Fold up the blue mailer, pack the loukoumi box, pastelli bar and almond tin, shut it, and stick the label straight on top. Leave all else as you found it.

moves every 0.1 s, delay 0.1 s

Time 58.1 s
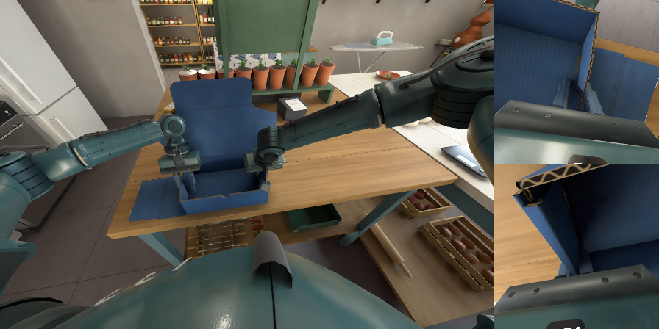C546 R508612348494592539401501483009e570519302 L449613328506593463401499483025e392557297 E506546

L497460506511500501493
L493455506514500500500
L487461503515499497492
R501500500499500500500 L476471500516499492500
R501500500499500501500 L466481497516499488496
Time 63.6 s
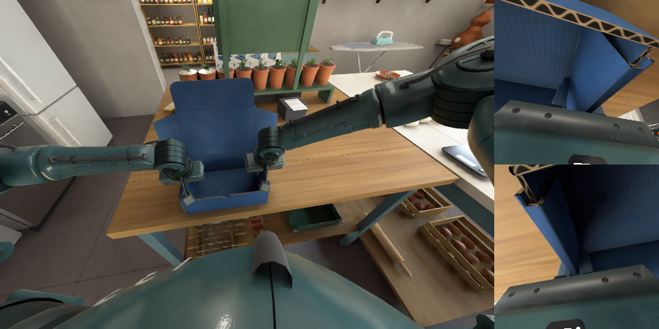C546 R509611347494592539401501483009e570519302 L449612337491592538402498482022e384549292 E506546

L496497500501503494490
L497497500501502495491
L499498500500501500493e498495499
L500498500499499504494
L501498501500498504494
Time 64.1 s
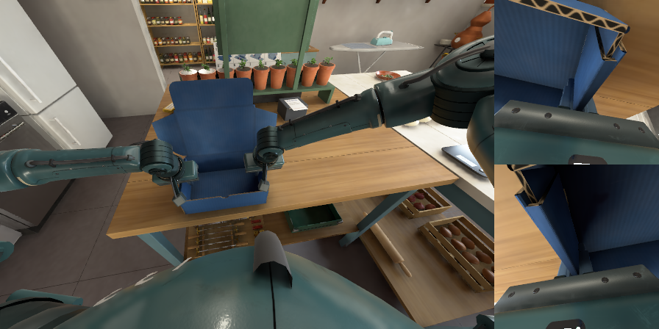C546 R508611347494592538401501483009e570519302 L448611337494592539401501484010e382547290 E506546

L501499500500498503495
L500500500500498502500
hold
hold
hold
R499504499500500499507 L500504500500499500507
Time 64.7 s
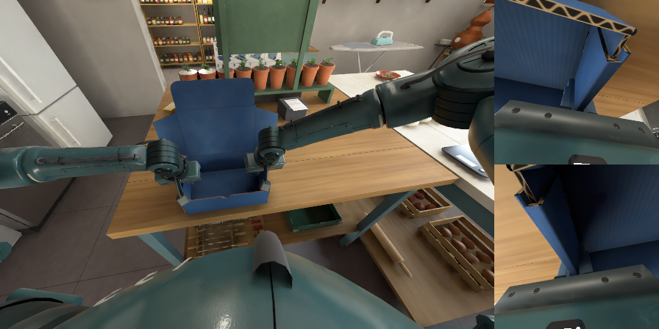C546 R509612348494592539401500483009e570519302 L448611337492592539401498483009e383548291 E506546

R499508499 L500509500
R499512500 L500512500499500500500
R500516500 L500516500
R499516500500500498500e499514503 L500517500499499502500
R500516500500501497500e497517504 L500518500499498502500
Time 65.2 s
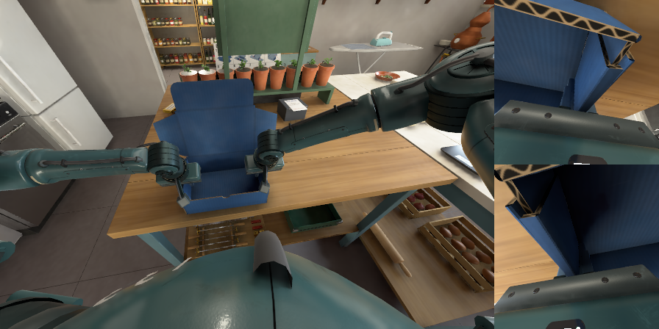C546 R509614348494592539401501483010e570522304 L448614338492592539401499483010e383549292 E506546

R499516500 L500518500
R499515500501501497509 L500517501500498503509
hold
R499514501501501498510 L500516501500498503510
R499514501501501498508 L500516502501498503508
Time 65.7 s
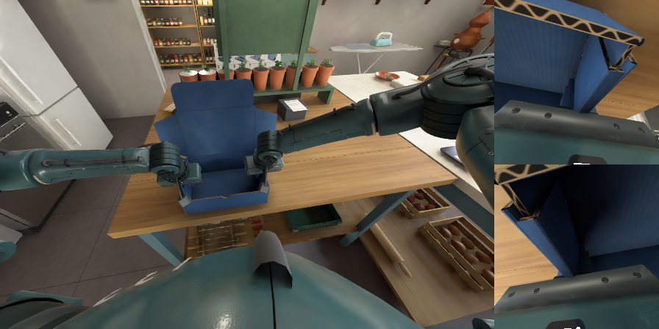C546 R509615348495593538401501483019e571524304 L448614337492593537401499483019e384549292 E506546

L500515502
hold
hold
L500515502
hold
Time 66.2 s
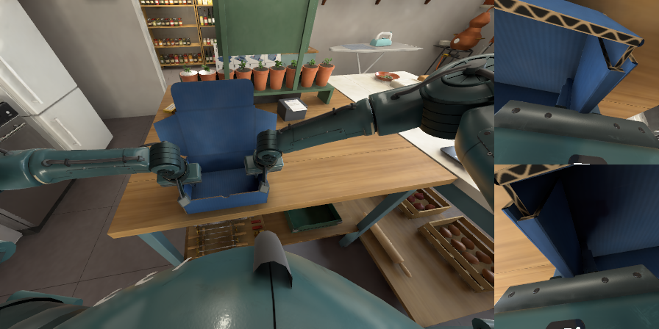C546 R509615348496593537401502483018e571524305 L448614337492593537401498483018e384549292 E506546

hold
hold
R499505499502501501508 L500507501502500501508
R499494496501501502511 L500496500502501499511
R501475494499501500500 L499477497499501500500
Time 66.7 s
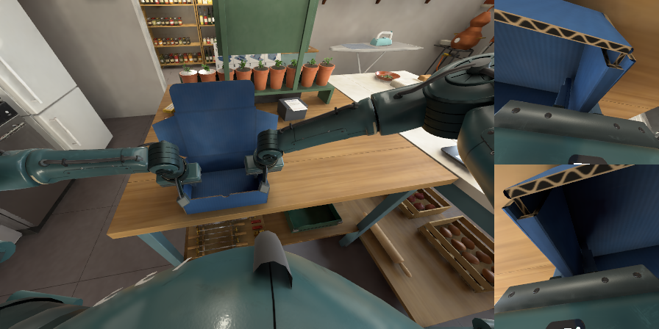C546 R509614346494593535401500484027e572523303 L448613336494593536401500484029e383548290 E506546

R502456493496500499507 L500458494495500500506
R506452489493499499500e511471489 L503453492493499499500
R511458484492499499510 L506458492493498499510e503479506
R520466477492498498500 L512467493494497499500e508484511
R530474469491496498514 L517474493494496499515e514490516
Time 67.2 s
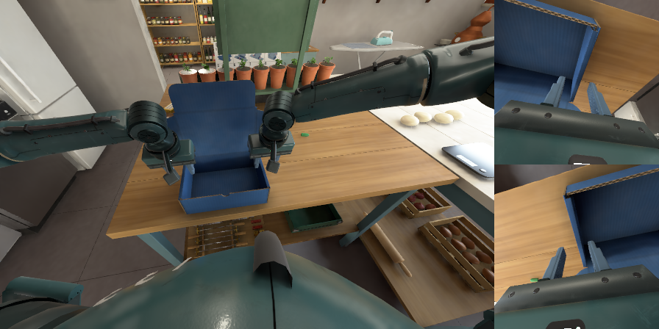C546 R514591338496597524402500482044e581509296 L451591332496597526402500482045e384539292 E506546

R538481463491495498500 L520481493495496499500e516492518
R542484459491495498517 L522484494496495500518
R544485458491495497500 L523485494496494499500
R545486458491494497517 L524486494496494499518
R545486458491494498500 L524486493496495499500
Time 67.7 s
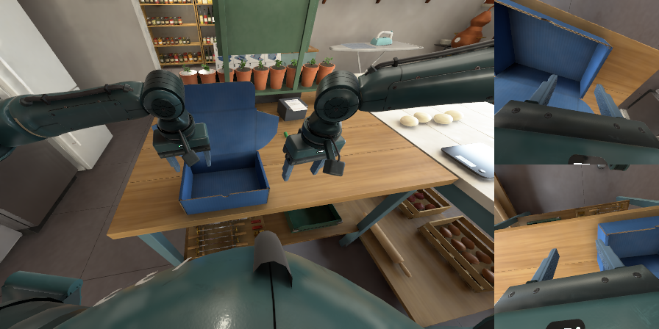C546 R537581316498600508404501472079e604506281 L464581329495598517404500472080e394536302 E506546

R541488460492495498500 L522487494497495499500
R525493475495497498500e519501476 L513492496
R508498492 L503498499499499500500
L499501501
R500501500499500500500
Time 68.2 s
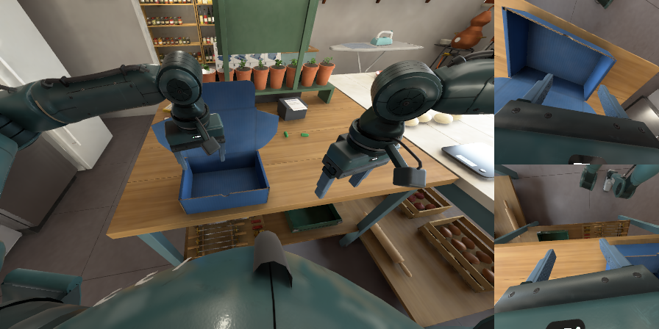C546 R549577305500600500406500467083e614506270 L470577327495599513405499468085e400533306 E506546

hold
hold
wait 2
R500500500 L499501500
hold
hold
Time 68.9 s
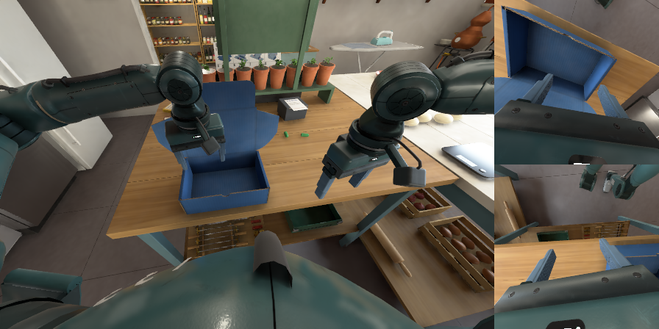C546 R549577305500600500406500467083e613506270 L469577327495599513405499468085e399534306 E506546

hold
B500501502
B500504507
B500508515
B499512523
B499516531
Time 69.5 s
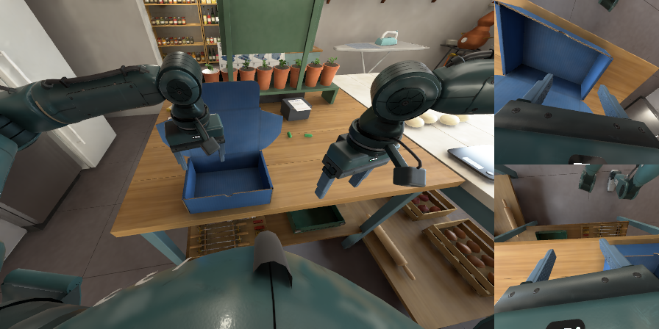C546 R548577305500600500406500467083e612506271 L469577327495599513405499468085e397534305 E506546

L500500500 B499520537
B498523544
B497527550
B497529555
B497531559
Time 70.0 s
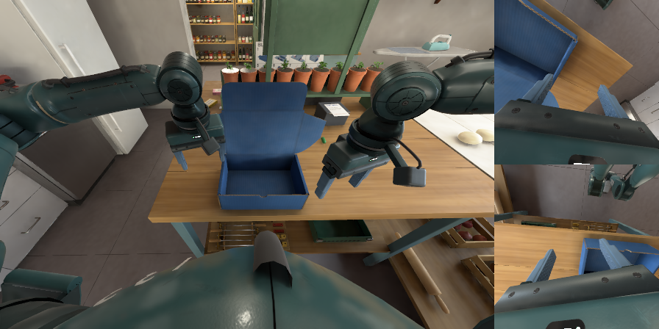C546 R548577305500600500406500467083e610506272 L470577327495599513405499468085e396534304 E506546

B497533563
B497535567
B497536569
B496537569
B496537569
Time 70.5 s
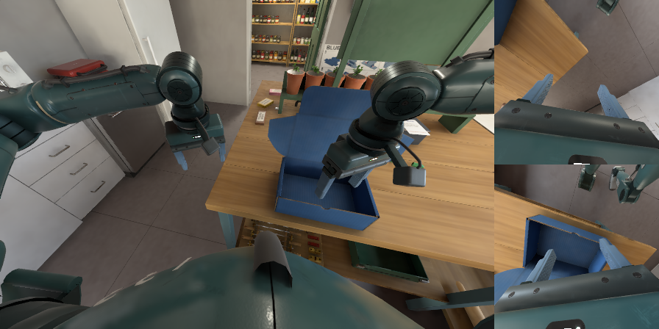C546 R549577305500600500406500467083e610506273 L470577327495599513405499468085e395534303 E506546

B496536569
B497535568
B497534565
B497533562
B497531558
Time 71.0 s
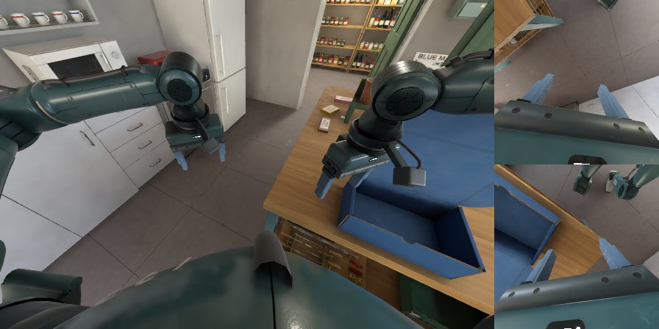C546 R549577305500600500406500467083e610506272 L470577327495599513405500468085e396534303 E506546

B498528553
B498525547
B498521540
B499518534
B499514527
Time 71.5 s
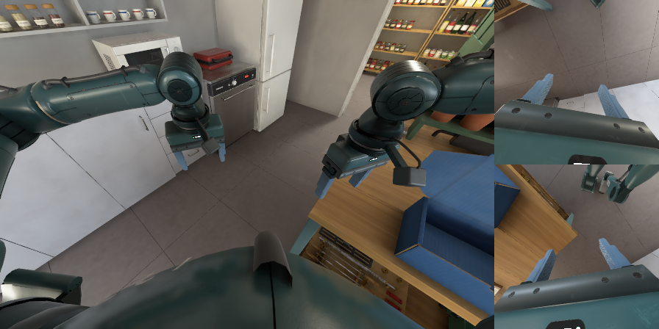C546 R549577305500600500406500467083e612506271 L470577327495599513405500468085e398534305 E506546

B499510520
B500506512
hold
B502501498
B504503494
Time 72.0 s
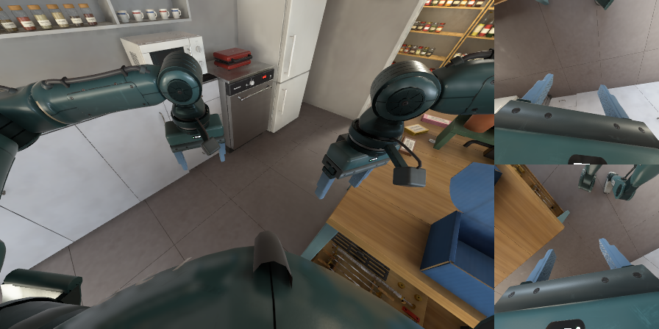C546 R549577305500600500406500467083e614506270 L470577327495599513405500468085e400534306 E506546

B507506491
B511508488
B514510484
B516512481
B519514478
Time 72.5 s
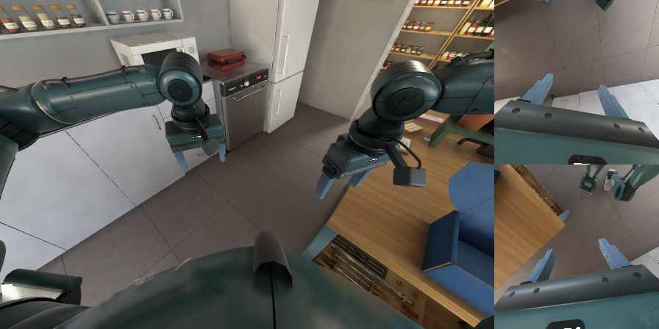C546 R549577305500600500406500467083e613506270 L470577327495599513405499468085e399534308 E506546

B522516474
B524518471
B527519468
B530521465
B532523462
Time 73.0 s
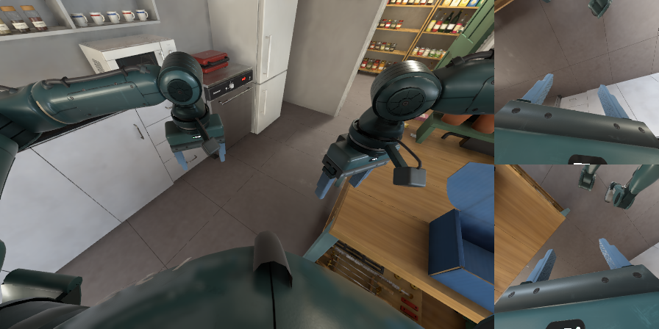C546 R549577305500600500406500467083e613506270 L470577327495599513405499468085e400534309 E506546

B534524460
B537525457
R500500500 B539527454
B541529452
B543530450
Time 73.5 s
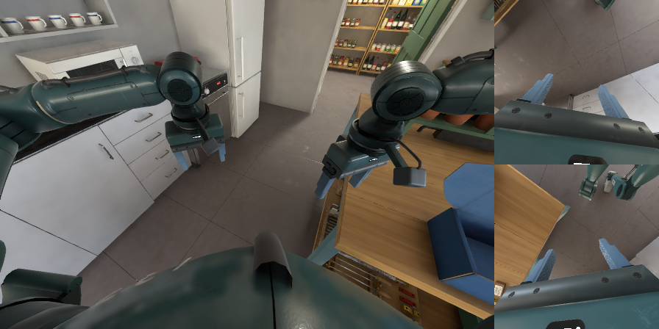C546 R548577305500600500406500467083e613506270 L470577327495599513405499468085e400534310 E506546

B545530448
B547531446
B548533444
B549534442
B551534441
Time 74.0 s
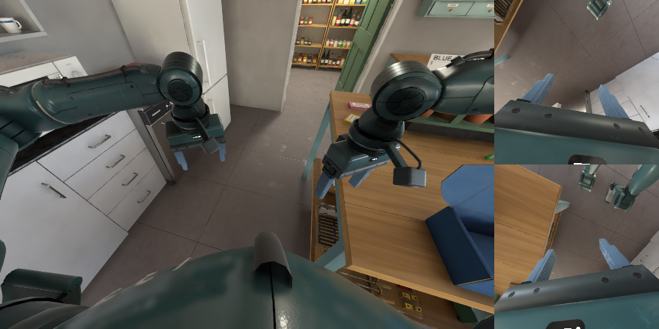C546 R548577305500600500406500467083e613506270 L470577327495599513405499468085e400534311 E506546

B552534440
B553535439
B553536438
B554536438
B554536438
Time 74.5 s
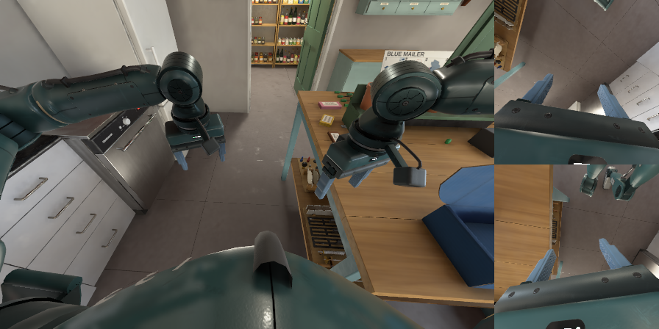C546 R549577305500600500406500467083e613506270 L470577327495599513405499468085e400534312 E506546

B554536437
B554536437
B554536437
B554536438
B553536438
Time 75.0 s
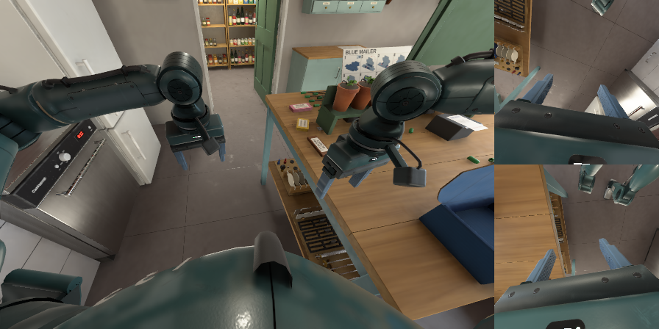C546 R549577305500600500406500467083e613506270 L470577327495599513405499468085e400534311 E506546

B553536439
B552535440
B551534441
B549533442
B548533444
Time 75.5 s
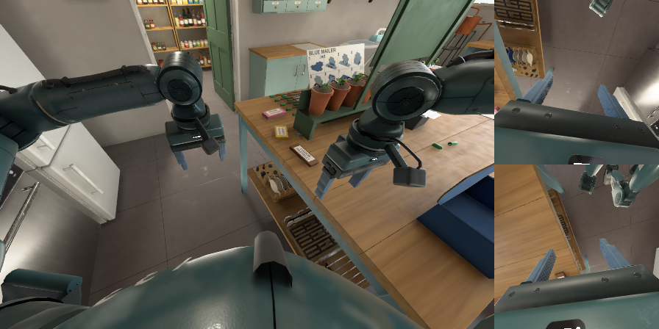C546 R549577305500600500406500467083e613506270 L470577327495599513405499468085e400534311 E506546

B547532446
B545531448
B543530449
B541528451
B539527454
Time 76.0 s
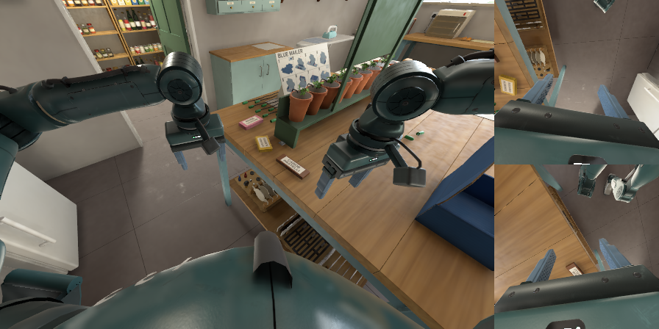C546 R548577305500600500406500467083e613506270 L470577327495599513405499468085e400534310 E506546

B537526457
B535525459
B533523462
B530521465
B527519467
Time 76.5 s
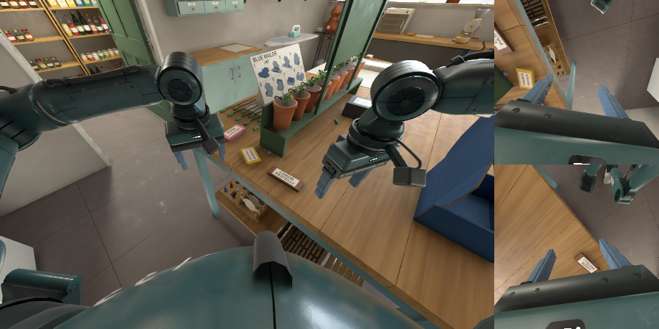C546 R549577305500600500406500467083e613506270 L470577327495599513405499468085e400534309 E506546

B525518470
B522516474
B519514477
B517512480
B514510484
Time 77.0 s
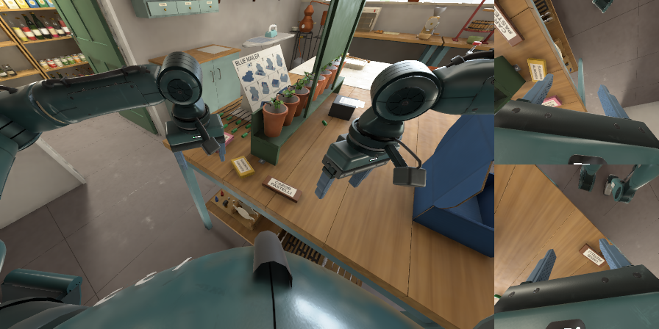C546 R548577305500600500406500467083e613506270 L470577327495599513405499468085e400534307 E506546

B511508488
B508506491
B505503494
hold
hold
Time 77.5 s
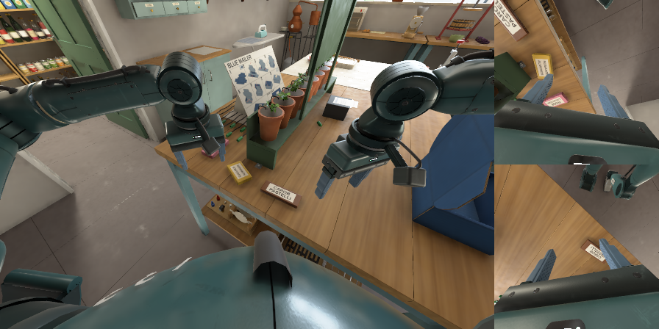C546 R549577305500600500406500467083e614506270 L470577327495599513405499468085e400534306 E506546

hold
hold
hold
hold
L510512512502498501500
L520525524503495501500
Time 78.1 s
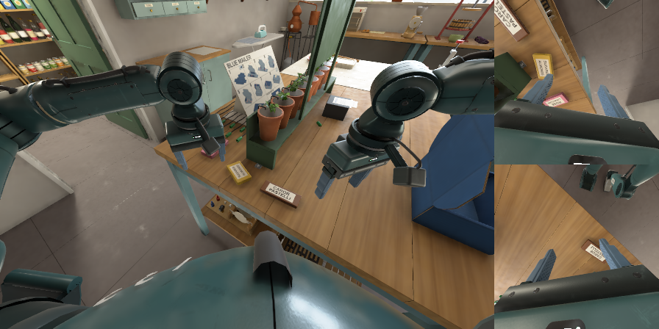C546 R548577305500600500406500467083e613506270 L470578328495599514406499467085e402534307 E506546

L524529528503494501500
L523528528504495501500
L523529528505495501500
L523529528504495501500
L524529529504495501500
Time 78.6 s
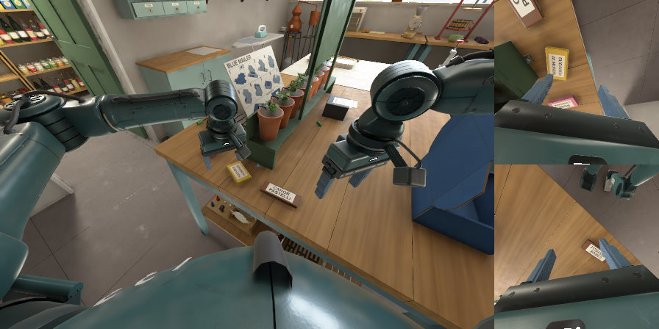C546 R548577305500600500406500467083e613506270 L483594343490598519409499458085e417542314 E506546

L522527526504495501500
L513516516503497501500e518505504
L504505505502499500500e507498502
L501500501
hold
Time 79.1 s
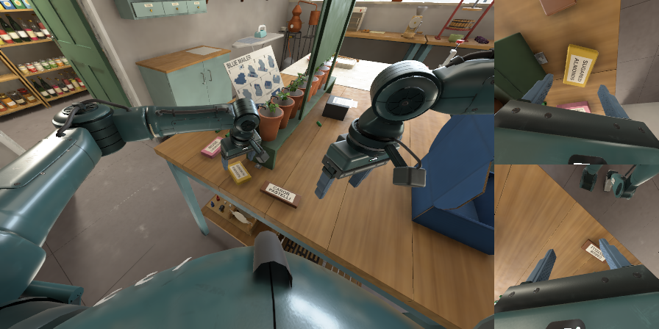C546 R548577305500600500406500467083e613506270 L490602352487597523412500452085e426544316 E506546

hold
hold
hold
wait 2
L500512499
L500524499500500500497
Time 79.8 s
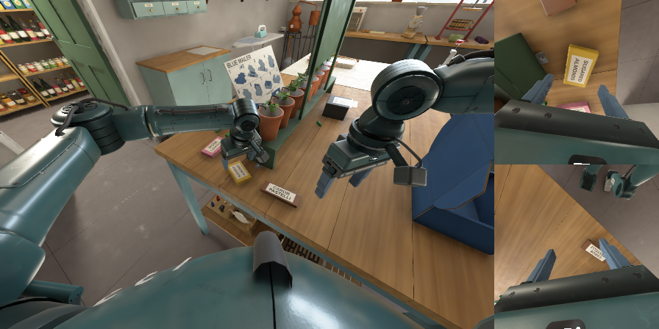C546 R548577305500600500406500467083e613506270 L490605352488597523412500452085e426545316 E506546

L500528500
L500525500
L500515500
L500505500
hold
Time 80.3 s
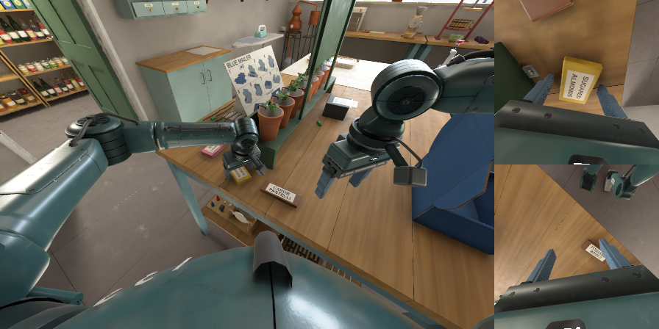C546 R548577305500600500406500467083e613506270 L490615351488597523412500452082e426551316 E506546

L500500500500500500494
hold
L500500500500500500494
hold
L500499500500500500494
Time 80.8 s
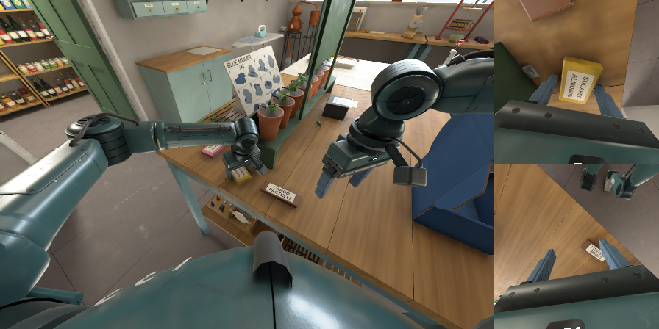C546 R548577305500600500406500467083e613506270 L490615351488597523412500452072e426551316 E506546

hold
L500500500500500500494
hold
L500500500500500500494
hold
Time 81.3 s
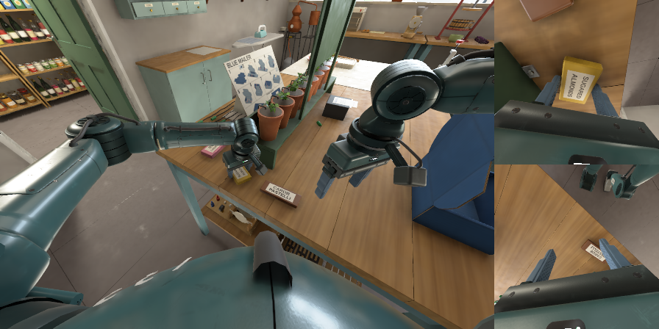C546 R548577305500600500406500467083e613506270 L490615351488597523412500452058e426551316 E506546

L500500500500500500494
hold
L500500500500500500494
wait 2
L498482501
L495465503500502500500
L486465508500509500500e482479498
R498502502500498500500 L475474514500516501500e475481495
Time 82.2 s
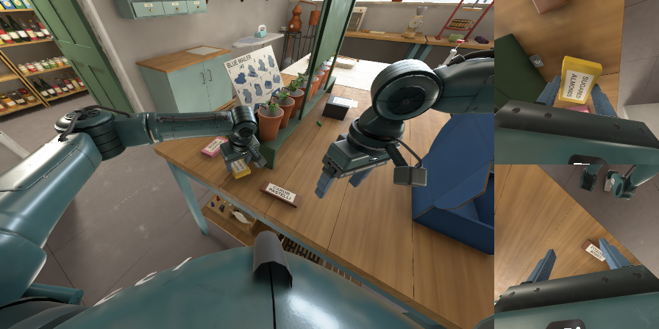C546 R548577305500600500406500467083e613506270 L487604353489596524409500458057e422545316 E506546

R489513511500490500500 L468481520500521501500
R480524521500482500500 L467485525500524500500
R475529526500479500500 L471490530500526500500
R475529526500478500500 L477494535500527501500
R476528526501477500500 L482497539500528501500
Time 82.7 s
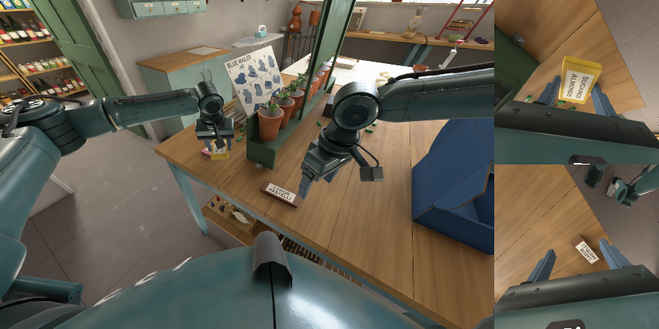C546 R538589315500600499420500439083e603512284 L471597368501597526400500503057e409541311 E506546

R476529526501477500500e472515527 L485499540500530500500
R475529526500478500500e471516525 L486500541500530500500
R477527524500479501500e473518521 L487499538501528501500
R486516515501487501500e484513512 L492499523501517501500
R496505505 L498499507501506500500
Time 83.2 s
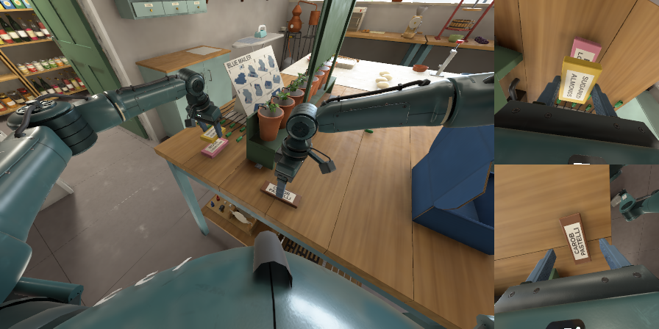C546 R527603327500600499448499415083e589520296 L464596387513597522413501549057e415542313 E506546

hold
hold
hold
hold
R500499500
L500500500
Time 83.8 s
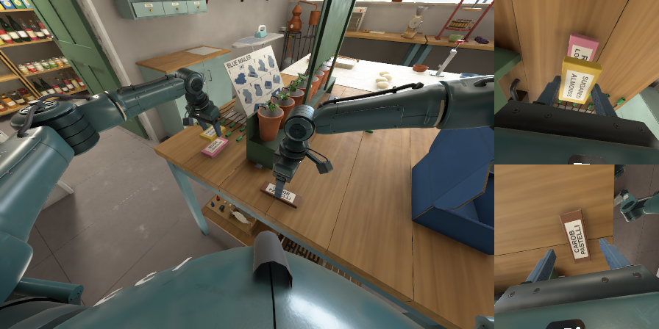C546 R526603328500600500448500414083e590520296 L464596388514596523414500550057e414542313 E506546

hold
hold
hold
R499506500500500500496 L501513499
R498512501500500500493 L501525499
R498514501 L501527499
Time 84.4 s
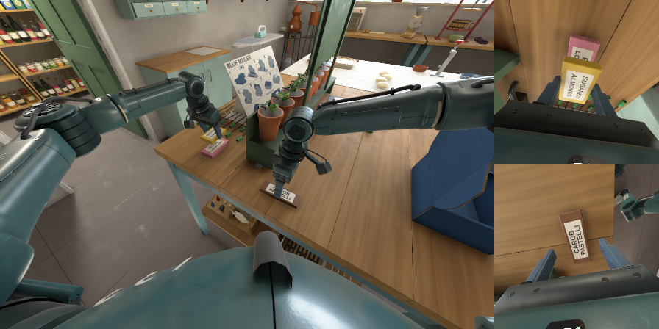C546 R526606328500600500448500415076e589522297 L464602387513597522414500550057e415545313 E506546

R499513501 L501521499
R500512500 L500515499
R500512500 L500510500500500500515
R500507500 L500506500
R500502500500500500497
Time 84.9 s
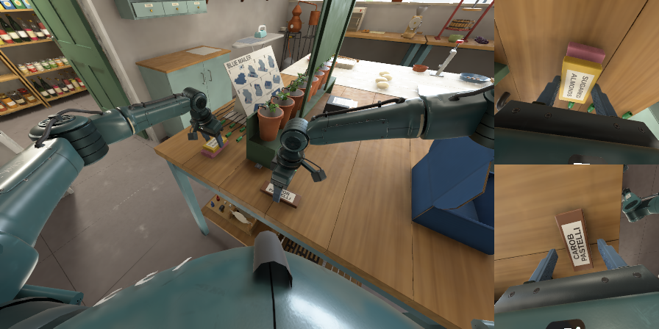C546 R526612328500600500448500414076e588526298 L464610387513597522414500550067e416549313 E506546

hold
hold
hold
hold
hold
hold
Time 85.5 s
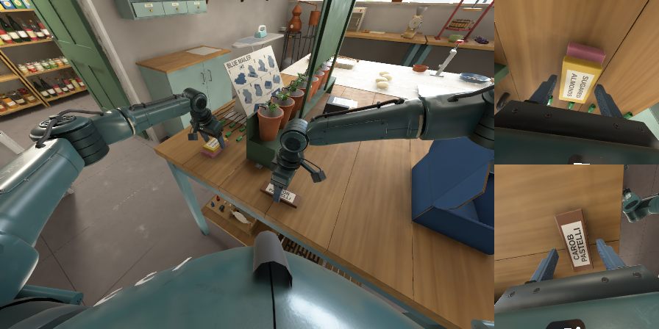C546 R526612328500600500448500414073e588526298 L464610387513597522414500550072e416549313 E506546

hold
R500508500500500500495 L500510500
R500514500 L500518500500500500494e503506500
R499510500500500500494 L500514500e502504500
L500505499e500501500
R500500499500500500494
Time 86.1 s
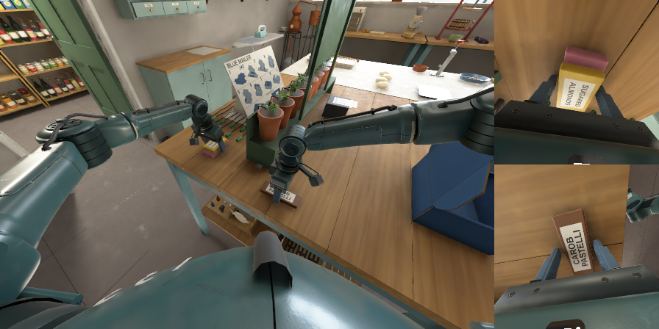C546 R526616328500600500448500414062e587528299 L464615387513597522414500550072e416551313 E506546

hold
R500500500500500500494
R500500500 L500499501500500500494
R500500500500500500494
L501500500500500500494
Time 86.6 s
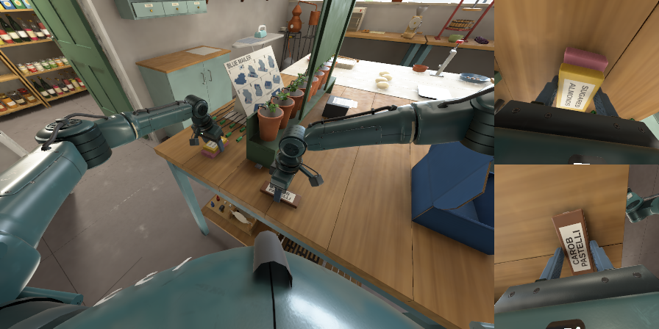C546 R526616328500600500448500414048e587528299 L464615387513597523414500550060e416551313 E506546

R500500500500500500494
L500501499500500500494
R500500500500500500494
L500501500
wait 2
R501482500e502487497 L499484496
R502465499500502500500e506478493 L498469490
R508462495500508500500e511479490 L498463482500497500500
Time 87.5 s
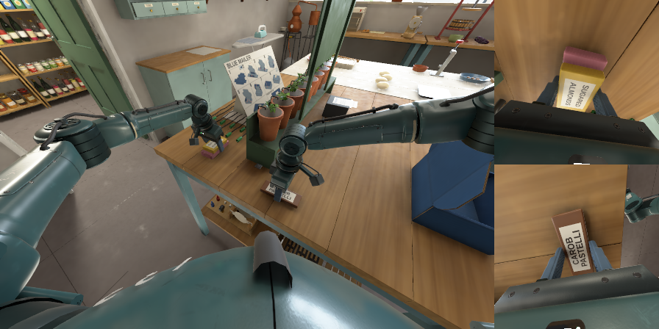C546 R526611328500600500448500415047e588523297 L464611385513597522414500550058e413548312 E506546

R515469492500515500500e518481486 L501468473500495500500
R522474490500521500500e521482483 L504473464500493500500
R526477488500525500500 L506478456500490500500
R528478487500527500500 L510481455500489500500
R528478486499528500500 L516482457499490499500
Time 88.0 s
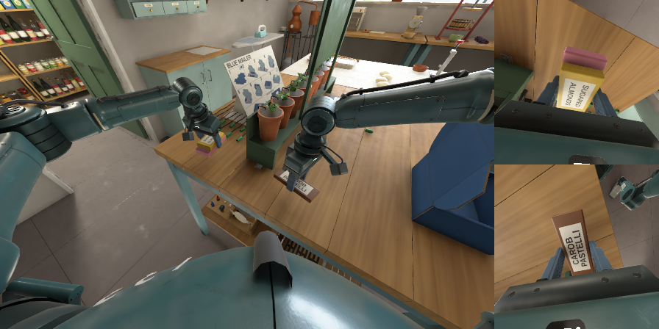C546 R537595323499600501421500439047e601514287 L466596367510596525408499538058e401541307 E506546

R528479487499527500500 L524484461499490499500e502489502
R528479487500527499500e521488474 L531486466500490500500
R528478487500527499500e521489472 L537488470500491500500
R526479488500525500500e519493473 L542489473499491500500
R516488492499515500500e511497484 L544490474499491500500
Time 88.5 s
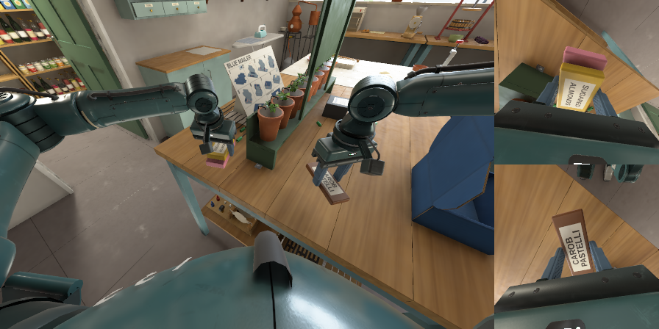C546 R552582316500600501401500488047e613509272 L482588348505596526402500520058e410536312 E506546

R505496498499505500500 L542490476500491500500
L525495485
L508498495500499499500
R499500500
L499500500
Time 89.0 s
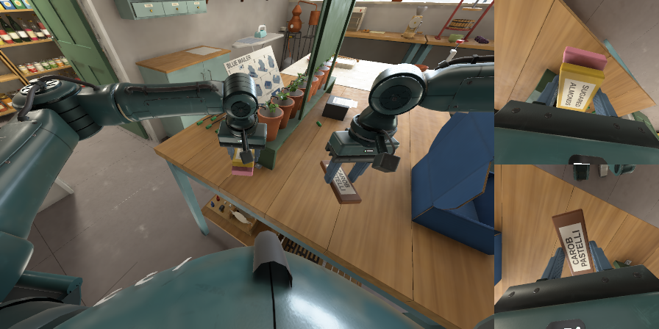C546 R555581314500600500400500497047e614509271 L496585339503597526401500510058e420535315 E506546

hold
hold
B499499501
B497498504
B493496508
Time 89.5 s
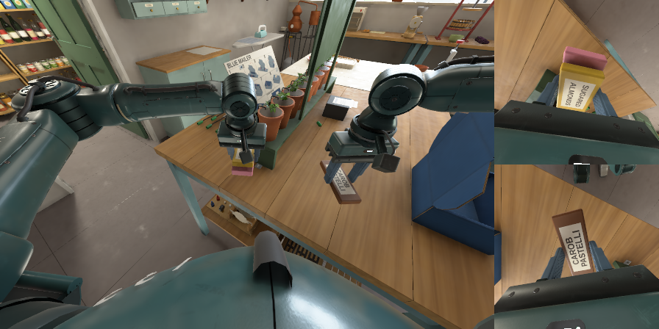C546 R555581314500600500400500496047e614509270 L496585339503597526401500511058e420535315 E506546

B490493512
B486490516
B483488519
B480486523
B477484527
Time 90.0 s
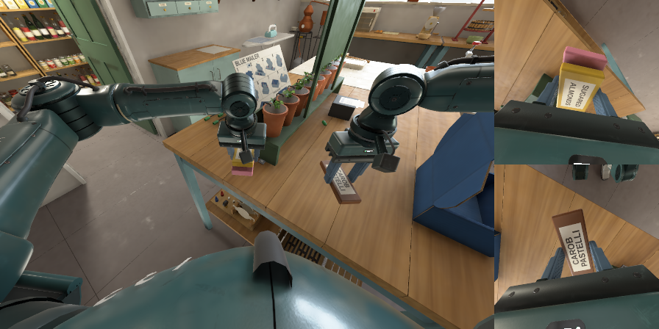C546 R555581314500600500400500496047e614509271 L496585339503597526401500511058e420535315 E506546

B474482531
B471479535
B468477538
B466475541
B463473544
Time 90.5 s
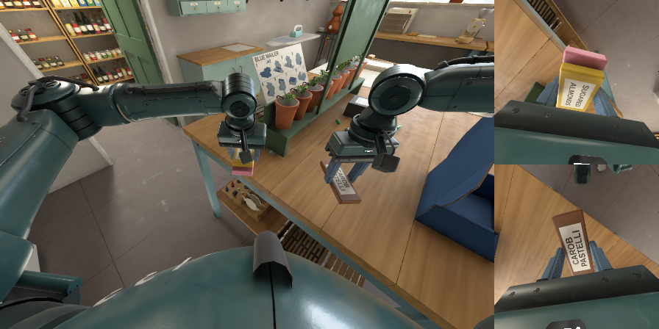C546 R555581314500600500400500496047e614509271 L496585340503597526401500511058e420535315 E506546

B461471548
B458469551
B456467553
B454466555
B453465557
